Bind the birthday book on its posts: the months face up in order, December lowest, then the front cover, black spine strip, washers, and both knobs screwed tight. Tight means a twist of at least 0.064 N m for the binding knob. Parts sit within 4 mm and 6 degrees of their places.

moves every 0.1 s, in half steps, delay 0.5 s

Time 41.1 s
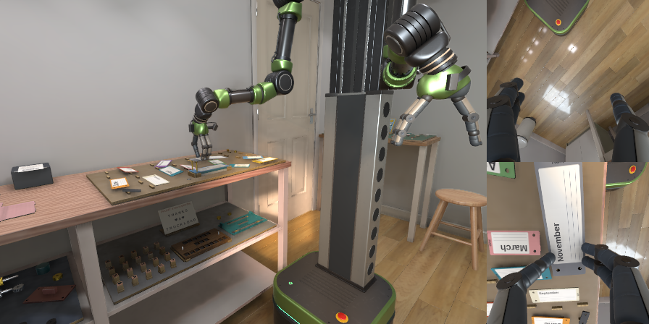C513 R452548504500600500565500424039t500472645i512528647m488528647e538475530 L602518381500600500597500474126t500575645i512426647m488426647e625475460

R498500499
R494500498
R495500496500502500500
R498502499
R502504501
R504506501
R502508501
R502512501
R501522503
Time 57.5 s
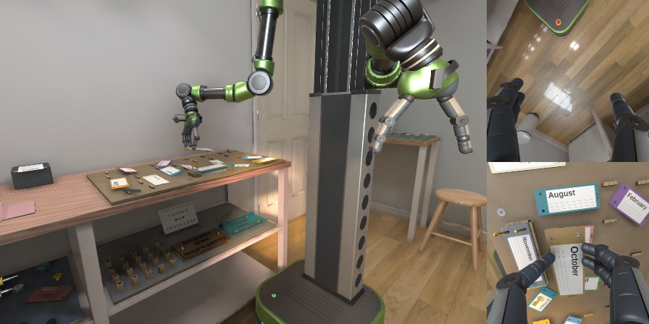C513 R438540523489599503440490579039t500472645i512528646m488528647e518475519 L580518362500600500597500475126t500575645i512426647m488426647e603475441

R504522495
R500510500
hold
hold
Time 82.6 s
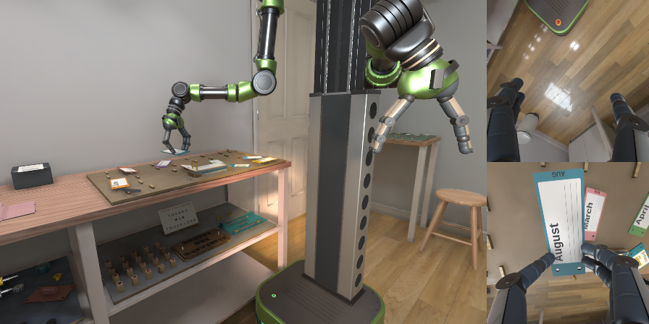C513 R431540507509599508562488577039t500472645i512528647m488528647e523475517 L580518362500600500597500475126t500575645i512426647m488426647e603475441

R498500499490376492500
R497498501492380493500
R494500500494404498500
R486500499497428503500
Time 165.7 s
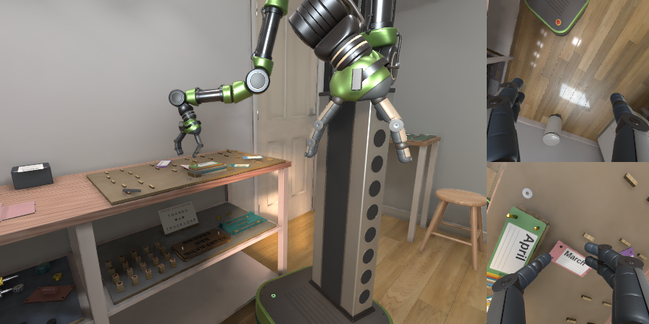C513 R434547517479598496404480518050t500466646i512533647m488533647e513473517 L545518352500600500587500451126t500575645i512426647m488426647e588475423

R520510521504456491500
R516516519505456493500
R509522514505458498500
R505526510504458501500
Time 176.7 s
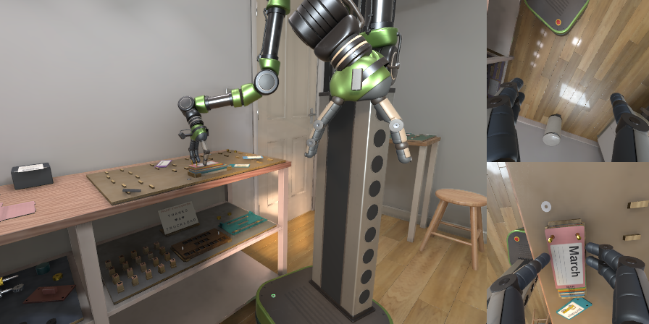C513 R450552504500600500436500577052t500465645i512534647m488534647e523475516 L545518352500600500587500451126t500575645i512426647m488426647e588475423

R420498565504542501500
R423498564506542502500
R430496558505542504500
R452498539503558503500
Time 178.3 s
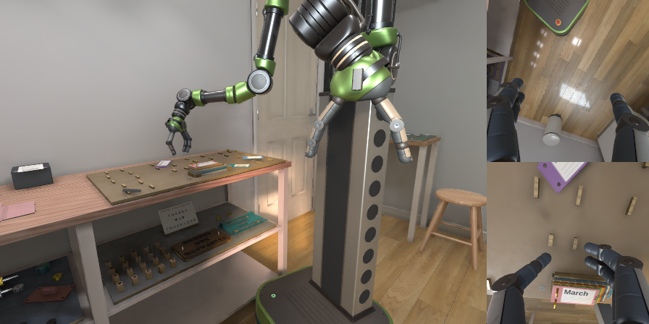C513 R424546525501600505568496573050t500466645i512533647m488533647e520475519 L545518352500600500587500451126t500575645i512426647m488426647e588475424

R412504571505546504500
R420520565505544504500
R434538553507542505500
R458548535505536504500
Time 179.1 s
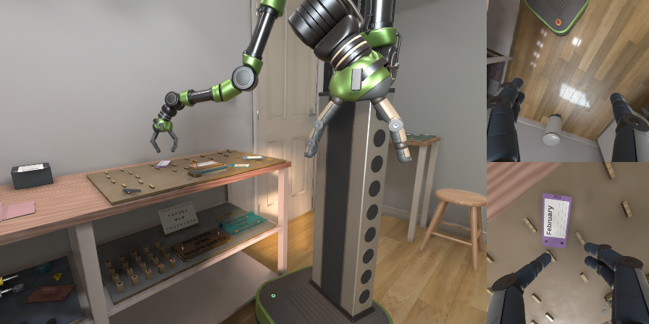C513 R399548545501600508599498515050t500466645i512533647m488533647e495467525 L545518352500600500587500451126t500575645i512426647m488426647e588475424

R504502500
hold
hold
hold
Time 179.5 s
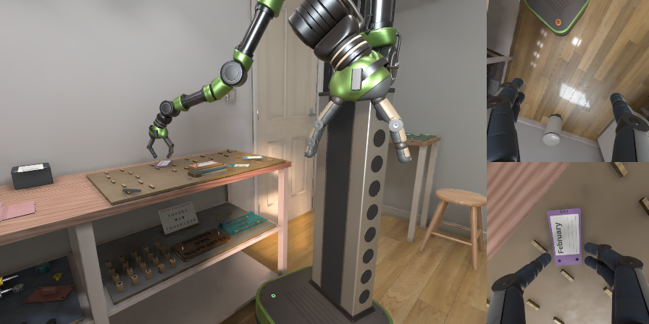C513 R395556548501599511600499500050t500466645i512533647m488533647e489463526 L545518352500600500587500451126t500575645i512426647m488426647e588475424

hold
hold
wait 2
R504498500
hold
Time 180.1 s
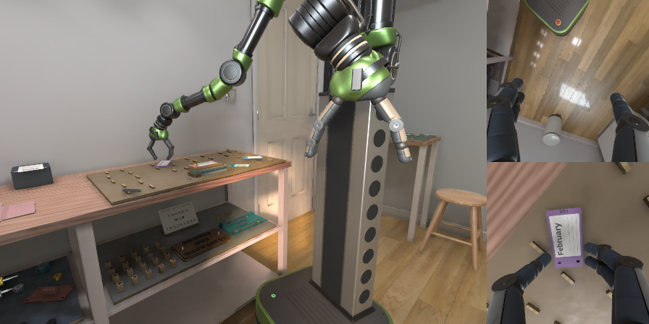C513 R395557548500599511600500500050t500466645i512533647m488533647e489463526 L545518352500600500587500451126t500575645i512426647m488426647e588475424

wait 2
R503510499498500499500
R503524499
R501530498
R500528500
R502520501
R504512501
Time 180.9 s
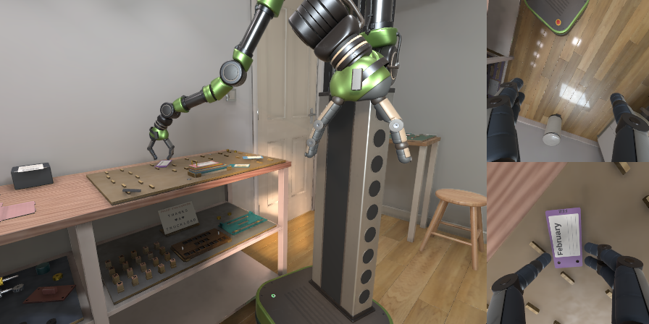C513 R395557548500599511600500500050t500466645i512533647m488533647e489463526 L545518352500600500587500451126t500575645i512426647m488426647e588475424

R504506501
hold
hold
Rt500504500i500495500m500496500
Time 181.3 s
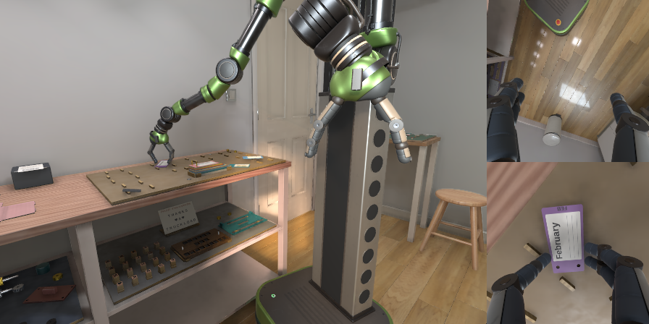C513 R395562548501599510600499500050t500466645i512533647m488533647e485461527 L545518352500600500587500451126t500575645i512426647m488426647e588475424

Rt500505500m500495500
Rt500505500i500494500m500495500
Rt500505500i500494500m500495500
Rt500505500i500494500m500495500
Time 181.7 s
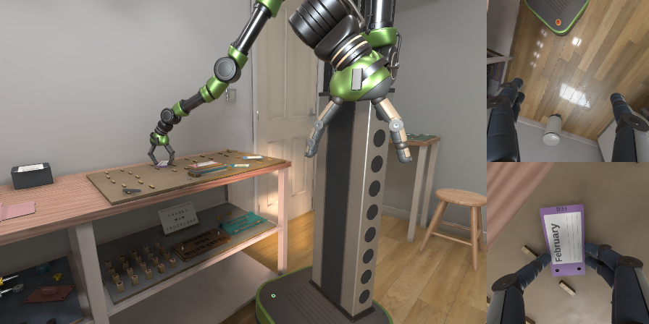C513 R395563548501599510600499500050t500466645i512533647m488533647e483460527 L545518352500600500587500451126t500575645i512426647m488426647e588475424

Rt500501500i500499500m500499500
Rt500504499i500497499m500497499
hold
hold
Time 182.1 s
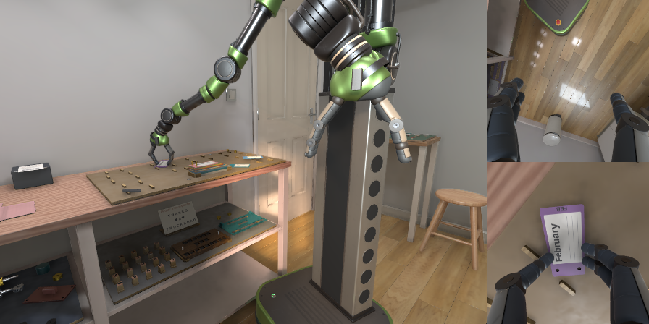C513 R395563548501599510600499500040t500471645i512527647m488528647e483460527 L545518352500600500587500451126t500575645i512426647m488426647e588475424

R503492499
R503488499
R503480499
R503476499
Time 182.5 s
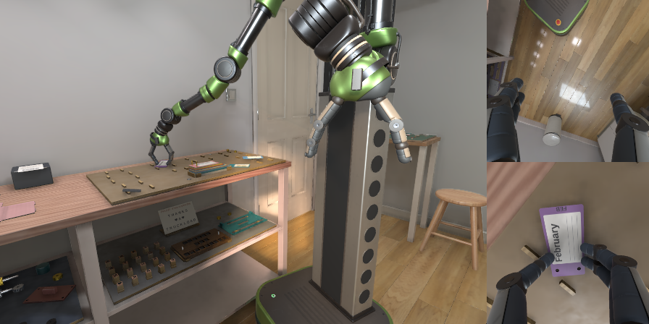C513 R395563548501599510600499500039t500471646i512527647m488527647e483460527 L545518352500600500587500451126t500575645i512426647m488426647e588475424

R504474500
R502476501
R502482501
hold
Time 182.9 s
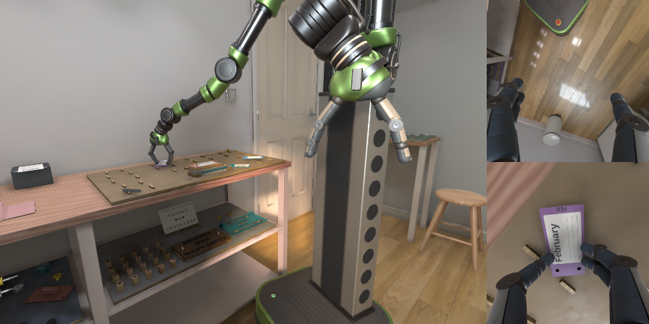C513 R395562548501599510600499500039t500471646i512527647m488527647e484461527 L545518352500600500587500451126t500575645i512426647m488426647e588475424

hold
hold
hold
hold
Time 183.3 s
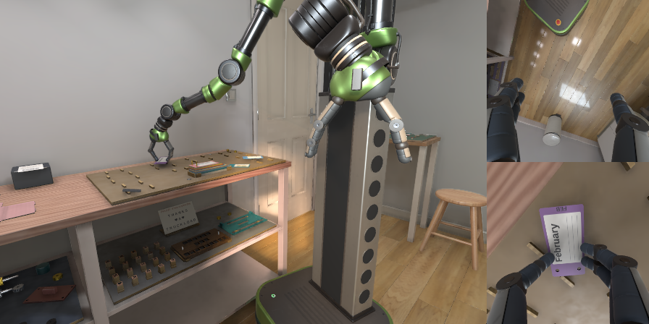C513 R395558548501599510600499500039t500471646i512527647m488527647e488463526 L545518352500600500587500451126t500575645i512426647m488426647e588475424

R504480500498494499500
R508460497498486499500
R518440488498476499500
R533432476497468497500
R551440462497462497500
R567456451497460497500
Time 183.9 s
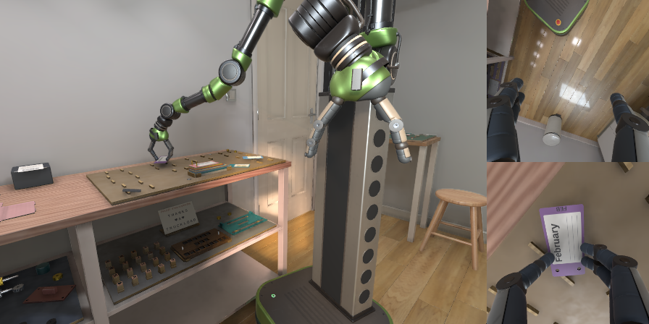C513 R395558548501599510600499501039t500471646i512527647m488527647e488463526 L545518352500600500587500451126t500575645i512426647m488426647e588475424

R578478443495458496500
R583490438495458496500
R584498439494458498500
R583500438494460498500
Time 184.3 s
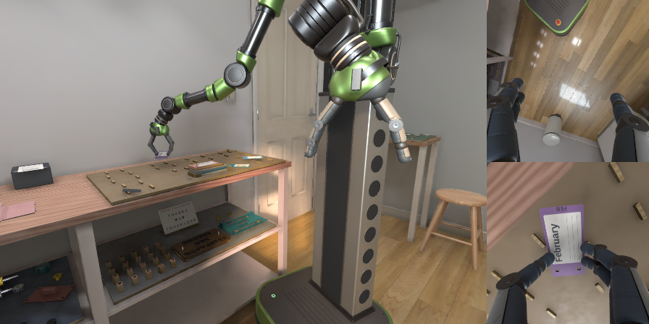C513 R398548546501600509599498515039t500471646i512527647m488527647e498468524 L545518352500600500587500451126t500575645i512426647m488426647e588475424

R582500440494460498500
R573498445497458497500
R551498462497440497500
R526498482498418495500
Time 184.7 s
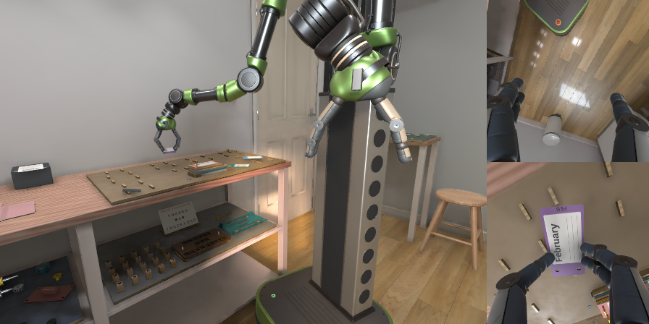C513 R411544536500600507592497539039t500471646i512527647m488527647e512473521 L545518352500600500587500451126t500575645i512426647m488426647e588475424

R508500497498402495500
R500500500500396496500
R499498502500394496500
R499498502500394496500
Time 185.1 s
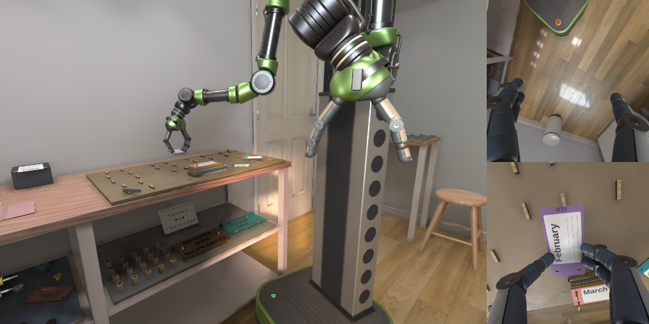C513 R424544525500600505579497561039t500471646i512527647m488527647e523475518 L545518352500600500587500451126t500575645i512426647m488426647e588475424

R502496501498394495500
R503498499498394495500
R503496499498394495500
R500498500500398496500
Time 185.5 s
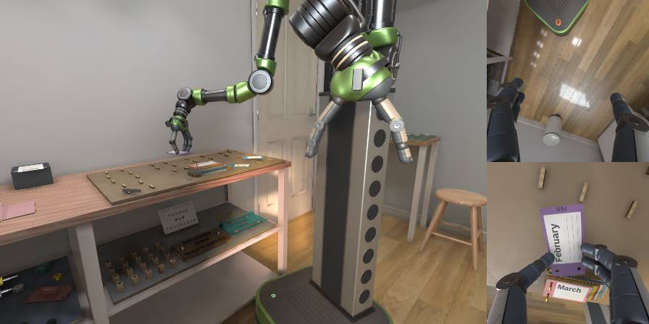C513 R426544524500600505533495594039t500471646i512527647m488527647e514473520 L545518352500600500587500451126t500575645i512426647m488426647e588475423

R496498500501414498500
R491500501502434501500
R487502499503450503500
R483502500504456506500
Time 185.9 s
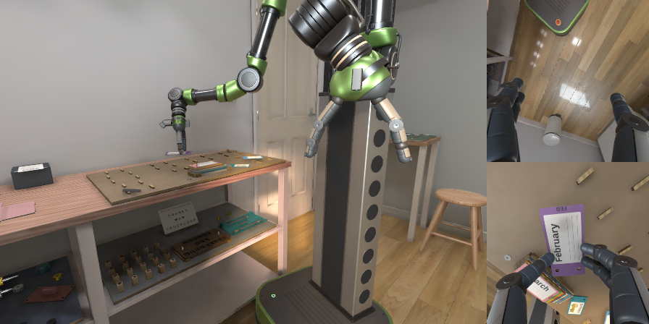C513 R426544524500600504470496595039t500471646i512527647m488527647e503470522 L545518352500600500587500451126t500575645i512426647m488426647e588475424

R482504502503456508500
R484504502503456508500
R487502501504456506500
R489502500504456506500
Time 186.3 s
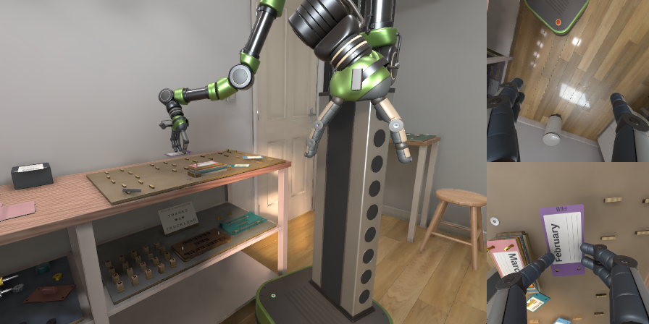C513 R425544524499600504431496572039t500471646i512527647m488527647e497468522 L545518352500600500587500451126t500575645i512426647m488426647e588475424

R492500499505456504500
R494500500503456503500
R496500500504456501500
R498500499504458501500
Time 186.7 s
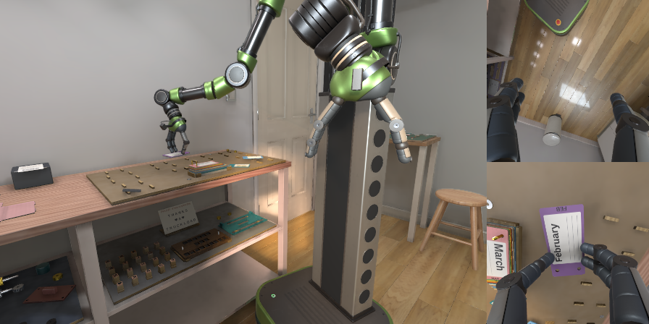C513 R422545524493600505414492550039t500471646i512527647m488527647e493466521 L545518352500600500587500451126t500575645i512426647m488426647e588475424

R500498500504470500500
hold
R502498501
hold
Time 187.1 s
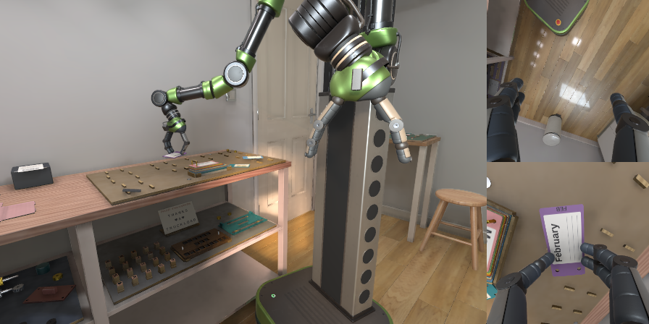C513 R420546524489599505403488522039t500471646i512527647m488527647e492466519 L545518352500600500587500451126t500575645i512426647m488426647e588475424

hold
hold
R503498499500486500500
R503498499501470498500
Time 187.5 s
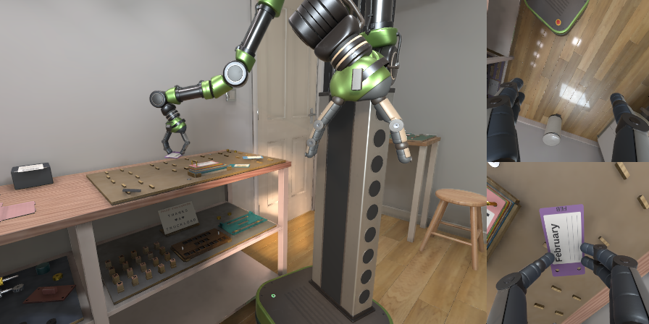C513 R419546524488599505401488506039t500471646i512527647m488527647e491465518 L545518352500600500587500451126t500575645i512426647m488426647e588475424

R504498500503460497500
R507496498504456495500
R509496499504456495500
R513496499503456493500
R515496500503456493500
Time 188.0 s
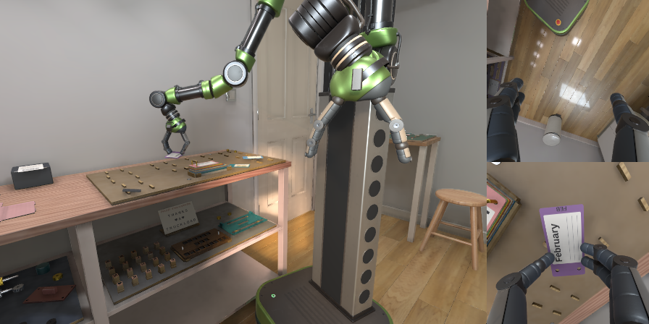C513 R419546524488599504401489499039t500471646i512527647m488527647e491466518 L545518352500600500587500451126t500575645i512426647m488426647e588475424

R517494500504456491500
R520494499504456489500
R522494500504458489500
R522494500503458488500
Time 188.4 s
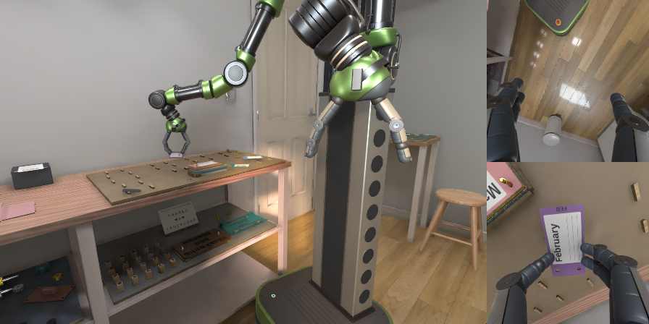C513 R420546524491599504404492473039t500471646i512527647m488527647e492466517 L545518352500600500587500451126t500575645i512426647m488426647e588475424

R522494500503454488500
R515494500501432492500
R508498501500408494500
R504498500500392496500
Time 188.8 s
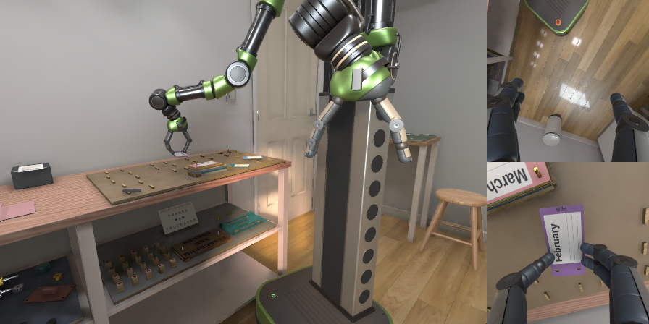C513 R423545524496600504414498448039t500471646i512527647m488527647e494467515 L545518352500600500587500451126t500575645i512426647m488426647e588475424

R504498500501384496500
R504498501501382496500
R507498498501386496500
R526498484501410496500
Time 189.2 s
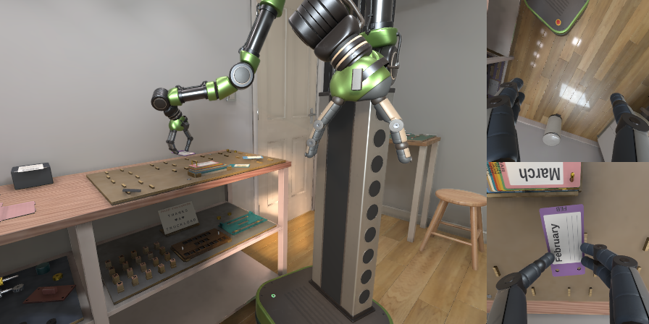C513 R426544524500600504440503420039t500471646i512527647m488527647e499469514 L545518352500600500587500451126t500575645i512426647m488426647e588475424

R547498467499436497500
R566498453498456499500
R573498445496462500500
R578500443496462500500
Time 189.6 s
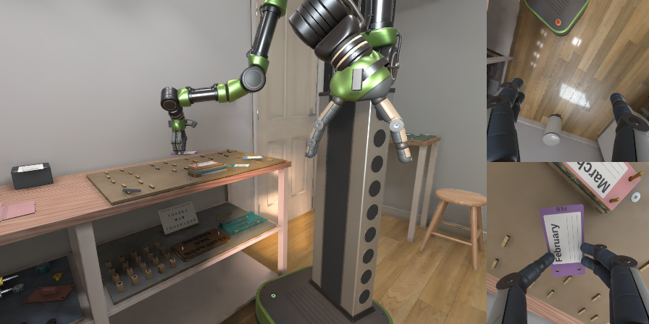C513 R426544524500600504506504400039t500471646i512527647m488527647e511473514 L545518352500600500587500451126t500575645i512426647m488426647e588475424

R578500443496462500500
R573502447496464499500
R564504452496468499500
R550510466496474499500
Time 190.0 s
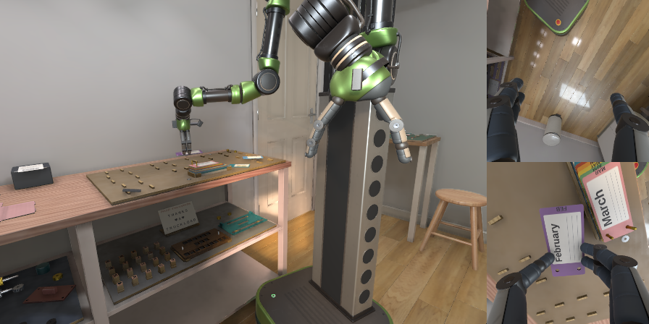C513 R434544518500600504536503407039t500471646i512527647m488527647e522475514 L545518352500600500587500451126t500575645i512426647m488426647e588475424

R535514477497482501500
R520514488
R509512495498496499500
R503508499
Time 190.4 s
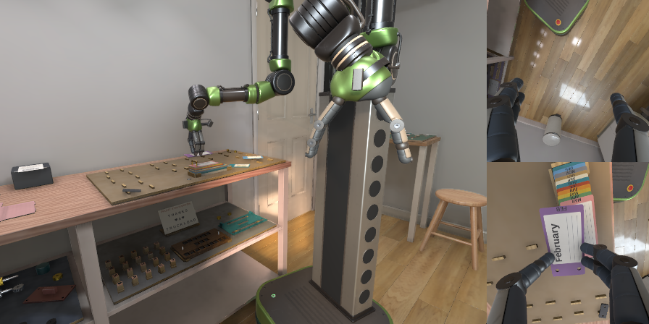C513 R446544508500600502556501417039t500471646i512527647m488527647e536476517 L545518352500600500587500451126t500575645i512426647m488426647e588475424

hold
hold
hold
hold
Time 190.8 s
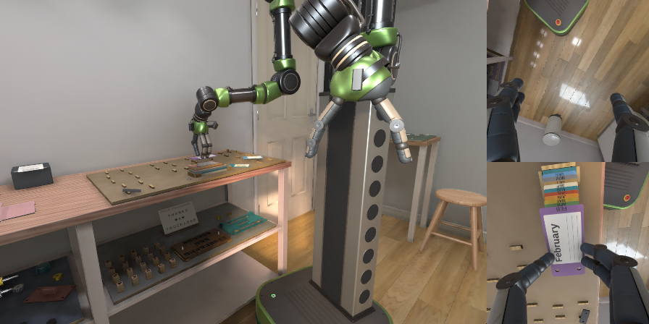C513 R452547503500600501564501423039t500471646i512527647m488527647e543475520 L545519352500600500587500451126t500575645i512426647m488426647e588475423

hold
hold
R501500503
hold
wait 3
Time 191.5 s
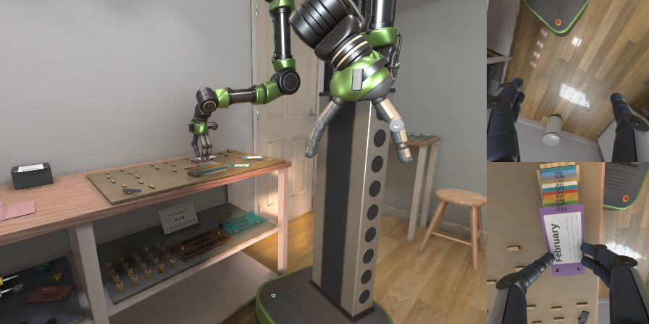C513 R452548503500600500564500424039t500471646i512527647m488527647e542475519 L545519352500600500587500451126t500575645i512426647m488426647e588475423

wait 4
R500500500499500502500
R497502497
hold
R498504499
R502504501
R502506501
R502508501
R502512501
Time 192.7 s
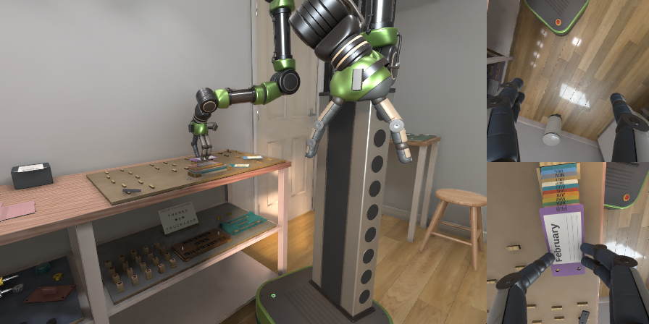C513 R451548503500600500564500424039t500471646i512527647m488527647e542475519 L545518352500600500587500451126t500575645i512426647m488426647e588475423

R502518501
R502520501
R502518501
R502512501
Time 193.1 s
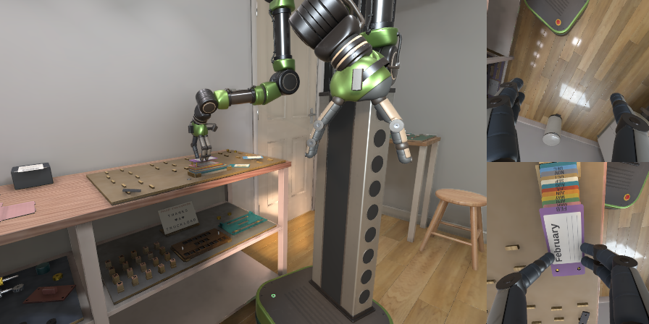C513 R451549503500600500564500424039t500471646i512527647m488527647e542475519 L545519352500600500587500451126t500575645i512426647m488426647e588475423

Rt500501499i500499499m500500499
Rt500496500i500504500m500504500
Rt500493500i500507500m500507500
Ri500507500m500507500
